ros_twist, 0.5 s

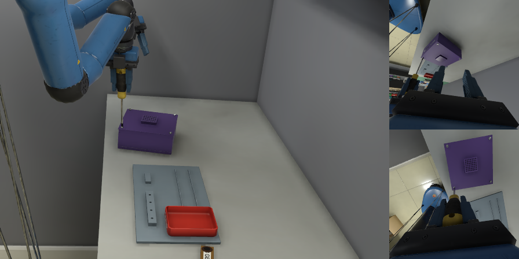R 431 110 213, 11 9 -99, 84 -54 4, 31. L 588 329 246, 11 -59 -80, 99 7 9, 44. Base. Camera -186 -1236 735, 51 76 -40, 85 -51 11

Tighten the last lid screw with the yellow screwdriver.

right_twist: {linear: {x: -0.008, y: -0.001, z: 0.011}, angular: {x: -0.17, y: -0.13, z: 1.57}}
right_gripper: {position: 0.000}
left_twist: {linear: {x: 0.000, y: 0.000, z: 0.000}, angular: {x: 0.00, y: 0.00, z: 0.00}}
left_gripper: {position: 0.044}
cmd_vel: {linear: {x: 0.000, y: 0.000}, angular: {z: 0.000}}
